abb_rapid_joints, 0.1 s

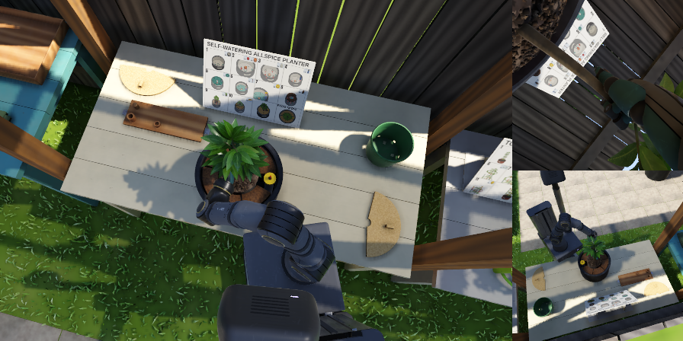R joints -45 20 14 127 -89 93 65, 390 130 328, 32 -94 -12, 95 31 9, 0, tips 54 81 66, 19 39 47, 4 38 45. Torso joints 577. Base. Camera 36 161 1395, 28 -4 -96, -14 -99 0
MoveAbsJ [-45.0,19.9,13.6,126.8,-89.1,93.0,64.7], vmax, fine, tool0;
g_MoveTo 0.0;
Set_thumb [53.7,80.6,66.3];
Set_index [19.1,38.9,46.7];
Set_middle [4.1,38.4,45.2];
Set_torso [577.2];
Set_base [0.0,0.0,0.0];

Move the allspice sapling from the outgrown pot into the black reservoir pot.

MoveAbsJ [-45.6,22.3,13.0,126.9,-89.0,92.4,67.9], vmax, fine, tool0;
Set_thumb [53.9,79.9,67.1];
Set_index [19.2,41.4,45.7];
Set_middle [4.1,42.0,43.3];
Set_base [0.2,0.0,0.0];
